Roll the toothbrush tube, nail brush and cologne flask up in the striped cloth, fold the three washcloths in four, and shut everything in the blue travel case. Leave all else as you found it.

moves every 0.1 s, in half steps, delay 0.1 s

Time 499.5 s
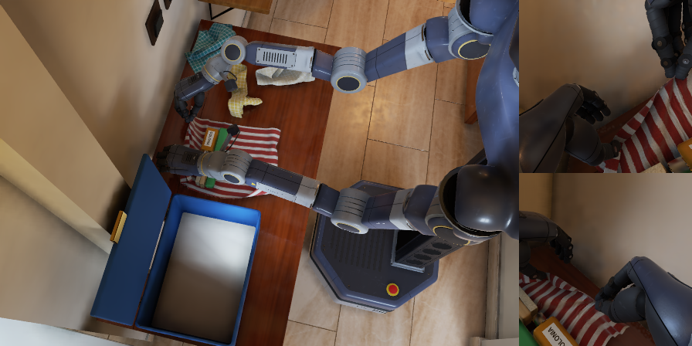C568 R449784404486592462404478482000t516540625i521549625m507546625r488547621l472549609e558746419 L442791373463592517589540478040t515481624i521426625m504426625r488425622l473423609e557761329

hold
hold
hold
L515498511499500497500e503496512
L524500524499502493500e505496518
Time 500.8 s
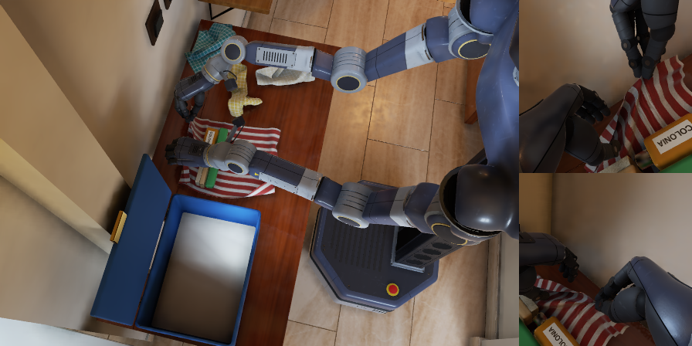C568 R449784404486591462404478482000t516540625i521549625m507546625r488547621l472549609e557746419 L447796381470594516591533475040t515481624i521426625m504426625r488425622l473423609e558760333

L487502494
L486502496
L486500496
L489502495
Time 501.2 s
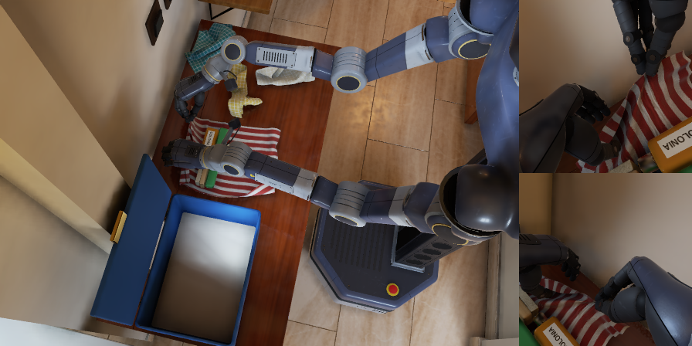C568 R449784404486591462404478482000t516540625i521549625m507546625r488547621l472549609e557746419 L444798380470594516591533475040t515481624i521426625m504426625r488425622l473423609e555759333

L493500492
L497498488
L498496486
L497498488
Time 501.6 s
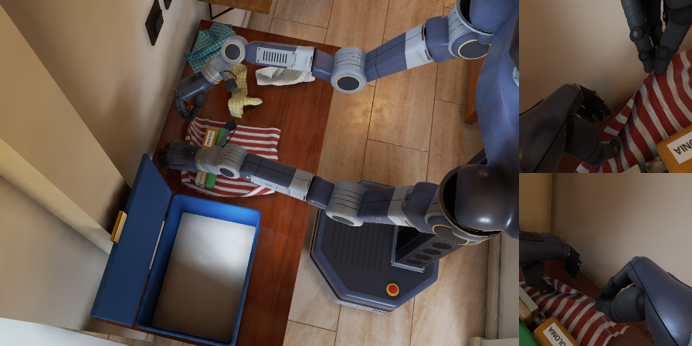C568 R449784404486591462404478482000t516540625i521549625m507546625r488547621l472549609e557746419 L442798379470594516591533475040t515481624i521426625m504426625r488425622l473423609e553758333

L499498493
L502498496
hold
hold
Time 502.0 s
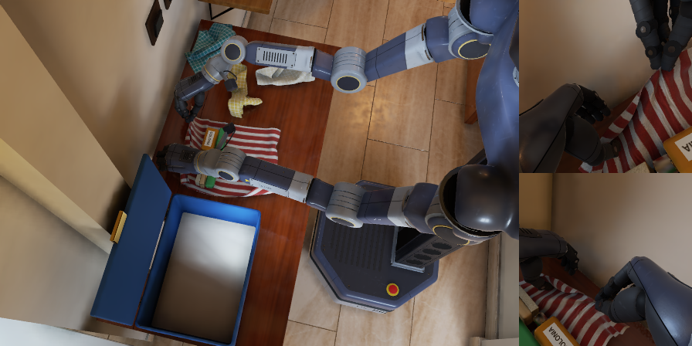C568 R449784404486591462404478482000t516540625i521549625m507546625r488547621l472549609e557746419 L441798377470594516591533475040t515481624i521426625m504426625r488425622l473423609e553758332

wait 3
L504498500t500496500i500504500m500504500r500506500l500505500
L505500498
L508500497t500496500i500504500m500504500r500506500l500505500
L508500497t499497500i500504500m500504500r500506500l500505500
L507500499t499497500i500504500m500504500r500506500l500505500
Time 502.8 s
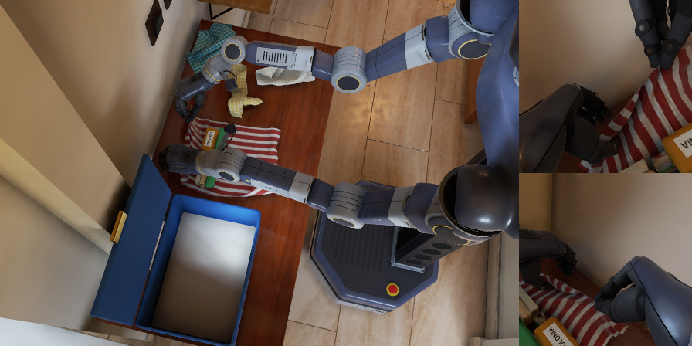C568 R449784404486591462404478482000t516540625i521549625m507546625r488547621l472549609e557746419 L442798377470594516591533475033t516477624i521429625m504430625r488430622l473428609e554759332

L508500497t500497500i500504500m500504500r500506500l500505500
L508500497t500497500i500504500m500504500r500506500l500505500
L508502497t500496500i500504500m500504500r500506500l500505500
L508502497i500504500m500504500r500506499l500505500
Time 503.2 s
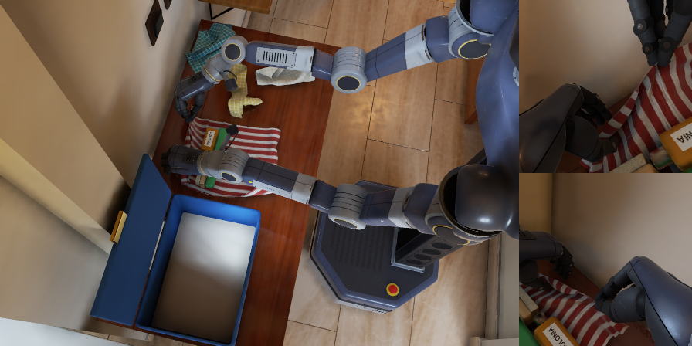C568 R449784404486591462404478482000t516540625i521549625m507546625r488547621l472549609e557746419 L443798376470594516591533475025t515474624i521434625m504435625r488438622l473434609e555760331

L509500500t500496500i500504500m500505500r500506499l500505500
L509500500t500496500i500504500m500505500r500506500l500505500
L508500497t500496500i500504500m500505500l500505500
L508500497t500496500i500504500m500505500r500505500l500505500
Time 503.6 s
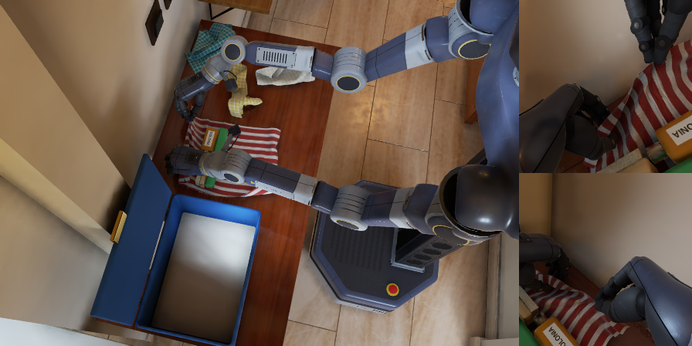C568 R449784404486591462404478482000t516540625i521549625m507546625r488547621l472549609e557746419 L445799376470594516591533475015t515470624i521439625m504441625r488445621l472440609e556761331

L507500499t500496500i500504500m500505500r500506500l500505500
L505500498t500496500i500504500m500505500l500506500
Lt500496500i500505500m500505500l500506500
L503498499t500496500i500505500m500505500
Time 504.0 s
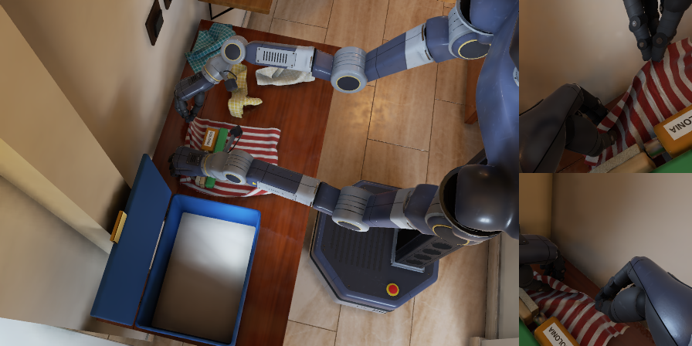C568 R449784404486591462404478482000t516540625i521549625m507546625r488547621l472549609e557746419 L446799376470594516591533475005t515465624i521444625m504447625r487452622l472447609e557761331

Lt500495500i500505500m500505500
Lt500495500i500505499m500504500
Lt500495500i500505499
Lt500494500
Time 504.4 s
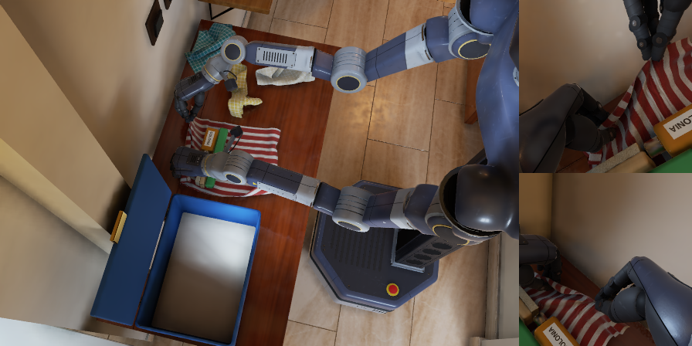C568 R449784404486591462404478482000t516540625i521549625m507546625r488547621l472549609e557746419 L446799376470594516591533475000t515462625i521448626m504452626r488453622l472451609e557761331

Lt500493499
Lt501485495i499508497m501505498
Lt502474489i499515494m501508496
Lt504466483i498520491m501510494
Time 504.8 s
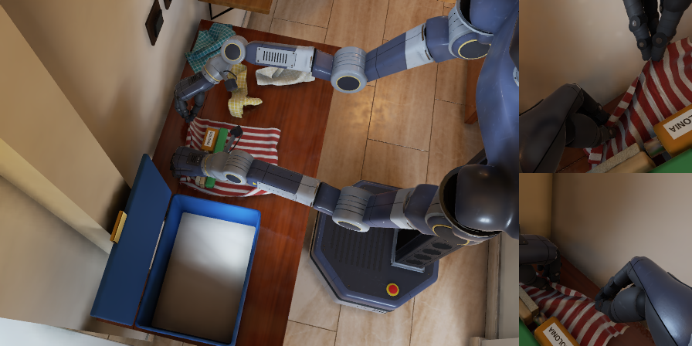C568 R449784404486591462404478482000t516540625i521549625m507546625r488547621l472549609e557746419 L446799376470594516591533475000t515460626i521448626m504452626r488453622l472451609e557761331

hold
hold
hold
hold
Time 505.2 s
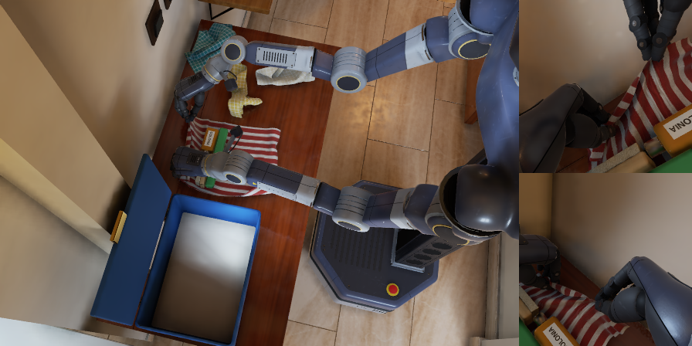C568 R449784404486591462404478482000t516540625i521549625m507546625r488547621l472549609e557746419 L446799376470594516591533475000t516458625i522449626m504453625r488453622l472451609e557761331

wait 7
R508498497502500501500 L505492498501502498500
R515496496 L508484497502506496500
R520496496502502501500 L506482496502506496500
R519498493 L506482496502506496500
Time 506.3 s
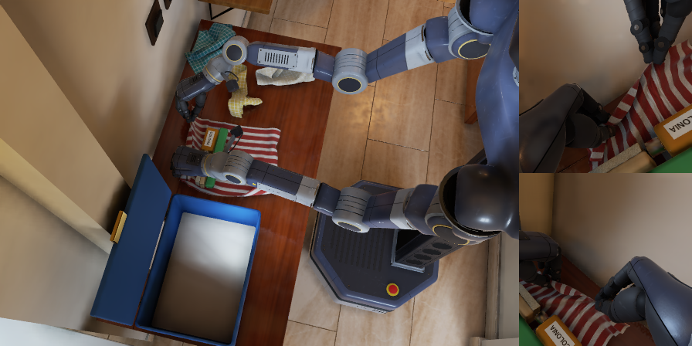C568 R450784404486592463404478482000t516540625i521549625m507546625r488547621l472549609e559747419 L447798376472594517591532474000t516458625i522449626m504453625r488453622l472451609e557761330

R519498493 L508482497503506497500
R518498495500502500500 L509482495503506497500
R517498497502502501500 L513482495502506496500
R518496495 L518480495502508496500
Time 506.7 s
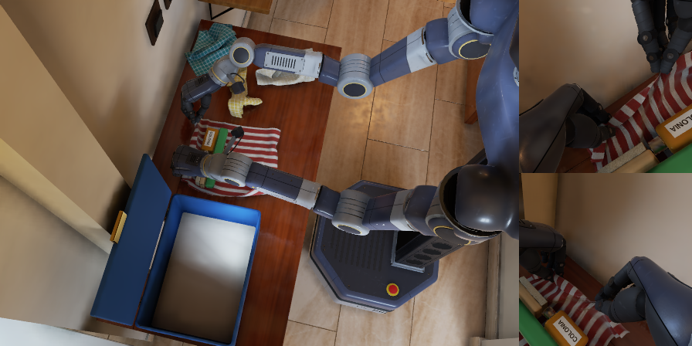C568 R454784403485592463404478484000t516540625i521549625m507546625r488547621l472549609e563752418 L448794375475595520590531470000t516458625i522449626m504453625r488453622l472451609e557762328

R518496495 L520480496502508495500
R516498494502502501500 L520480496502506495500
R516498494 L520478496502506496500
R516498494 L520480496502506496500
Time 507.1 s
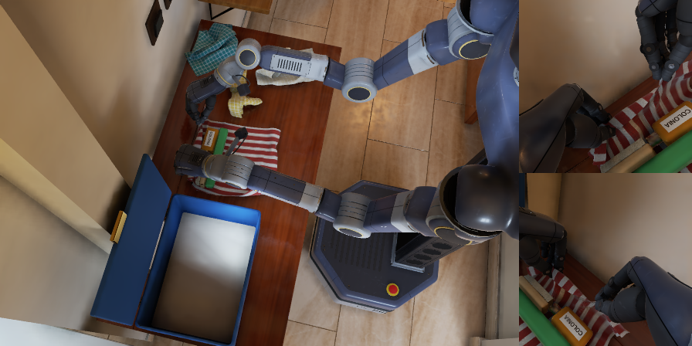C568 R457784402484592465404477484000t516540625i521549625m507546625r488547621l472549609e566755417 L452790374479595523590528466000t516458625i522449626m504453625r488453622l472451609e558763327

R512498497 L512488497
hold
hold
hold
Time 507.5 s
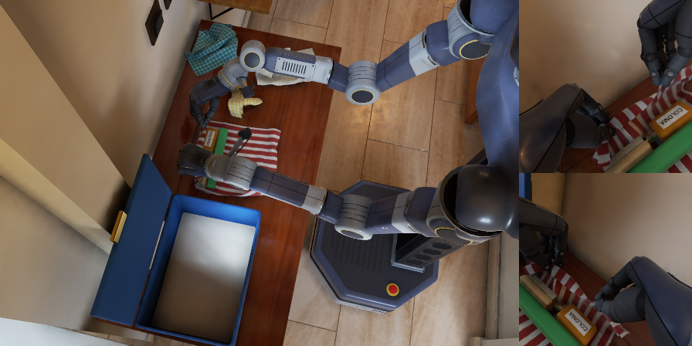C568 R459784401484592465404477484000t516540625i521549625m507546625r488547621l472549609e568756416 L454788373481595524589527464000t516458625i522449626m504453625r488453622l472451609e558763326

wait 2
R500498500
hold
R500500500502502501500
hold
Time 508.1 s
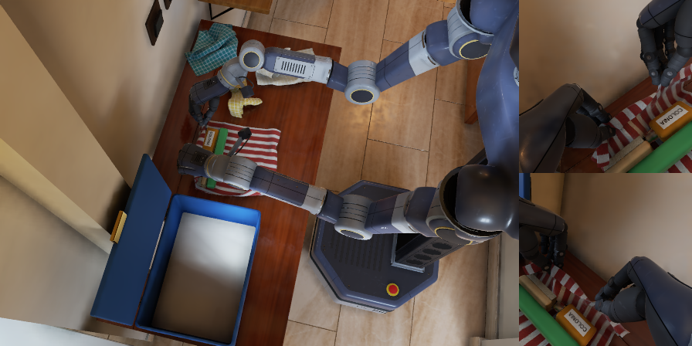C568 R459784401484592465404477484000t516540625i521549625m507546625r488547621l472549609e568756417 L454788374481595524589526464000t516458625i522449626m504453625r488453622l472451609e558763326

R503498499500500500500
hold
hold
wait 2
R512498497503502499500 L512496497499502497500
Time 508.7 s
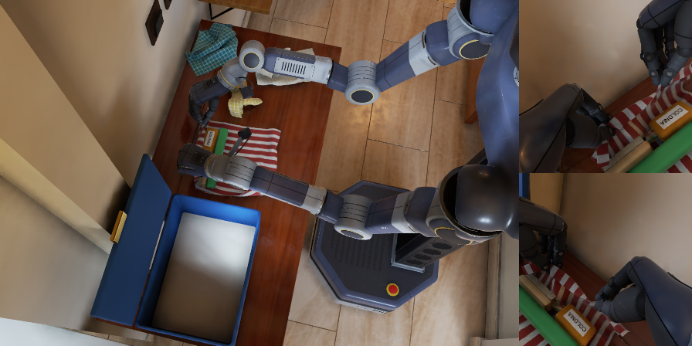C568 R459784401483592466404477485000t516540625i521549625m507546625r488547621l472549609e568756416 L454788374481595524589526464000t516458625i522449626m504453625r488453622l472451609e558763326

R525498494505504498500 L524494496497502497500
R530498492507506499500 L527492495497500497500
R527498493507506499500 L527492495498500495500
R526500492506504496500 L527494495497502492500
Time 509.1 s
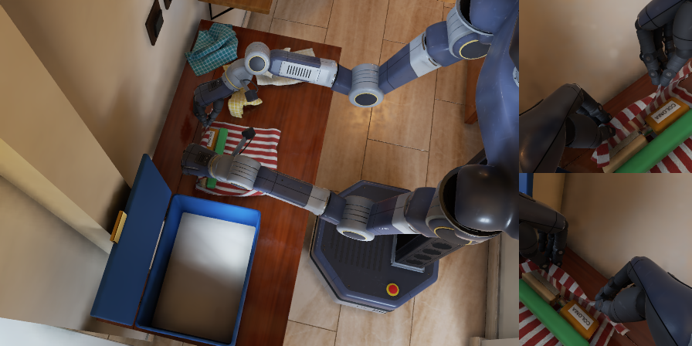C568 R463783400483594469403478487000t516540625i521549625m507546625r488547621l472549609e572759415 L458787373484596522590524463000t516458625i522449626m504453625r488453622l472451609e560764326

R526502492506504496500 L525496494
R524506496 L522502495499500497500
R524512496 L522508495
R524514496 L524510496
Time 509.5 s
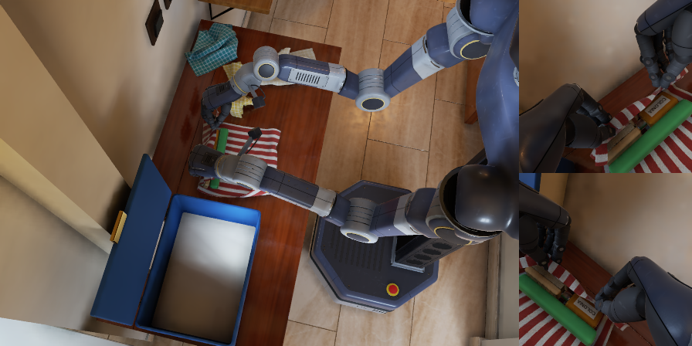C568 R468784399484595473403481489000t516540625i521549625m507546625r488547621l472549609e576762414 L463787371487597521590520462000t516458625i522448626m504453625r488453622l472451609e563765325

R524516496 L521510497
R522516495 L521512497
R522516495 L521512497
R520518496 L520516496
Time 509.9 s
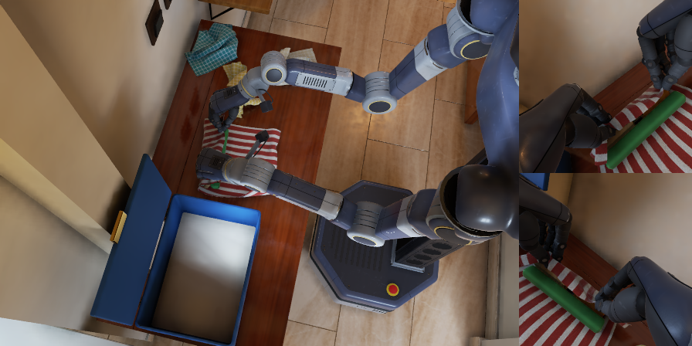C568 R473788398484595473403481489000t516540625i521549625m507546625r488547621l472549609e581765414 L468789371487597521590520462000t516458625i522448626m504453625r488453622l472451609e567767323

R515518496 L515516496
R512520497 L512518497
R512520499 L512518497
R512520497 L514518498
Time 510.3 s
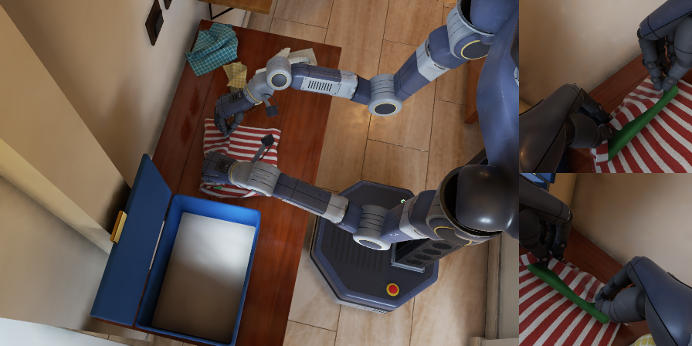C568 R476792397484595473403481489000t516540625i521549625m507546625r488547621l472549609e585766413 L471793370487597521590520462000t516458625i522448626m504453625r488453622l472451609e571769321

R512518497 L512516499
R510516498 L510514498
R507514499 L507514499
R507514499 L505514498
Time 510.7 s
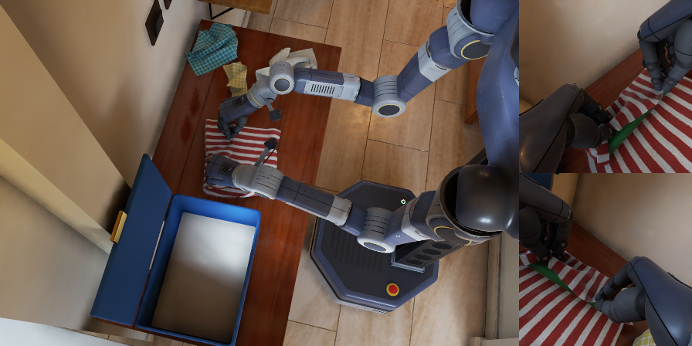C568 R478797397484595473403481489000t516540625i521549625m507546625r488547621l472549609e588767413 L473797369488597521590520462000t516458625i522448626m504453625r488453622l472451609e573770320

R507518499 L505518498
R505518498501500498500 L505518498
hold
hold
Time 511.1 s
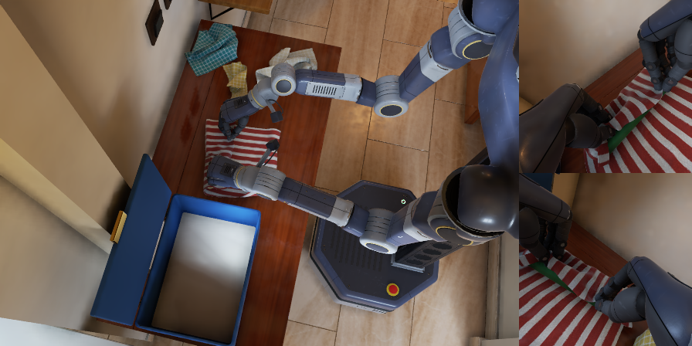C568 R478797397482595474403479489000t516540625i521549625m507546625r488546621l472549609e588768413 L474798369486597521590521462000t516458625i522448626m504453625r488454621l472451609e574770320

R507506499t503531484r500501501 L503508499
R507498499t502520491i499491496m497499498r499505501l499505501 L503500499t502479490i498510496m501501498r499493501l499495501
R506496501t500499498i500506500m497511501r499514501l499514501 L505498498t500500497i499495499m500488500r499483502l498487501
R507496499t499486500i500518501m498520501r498523502l500521501 L508498497t499516500i500487499m500481502r499481501l499481500
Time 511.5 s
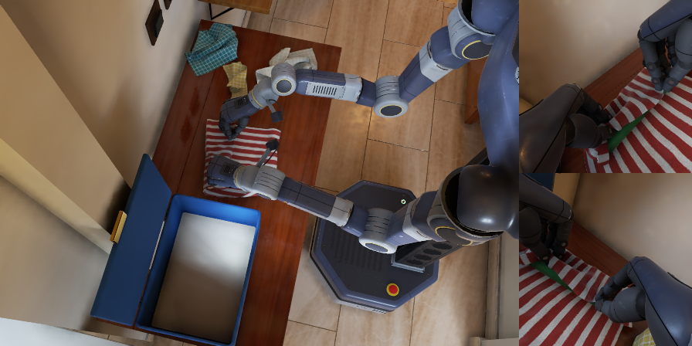C568 R479797397483595474403480489000t516541625i521549625m507546625r488548621l472550609e589768413 L474797369487597521590520462000t516458625i521448626m504453625r488453621l472450610e574770320

R509496500t499483500i500518501m499522501r500516501 L510498498t499521500i500484499m500485500r500484500l500485500
R509498500t500484501i500516500r501508499l501509499 L510498498i500486499m500487500r501489498l501492499
R508498501t500493500i500507499m500506500r501503499l501504499 L508500497t500509500i500493500r501491499l501495499
R508498501i500502499m500501500 L506498496t500502500i500499500m500496500r500496500
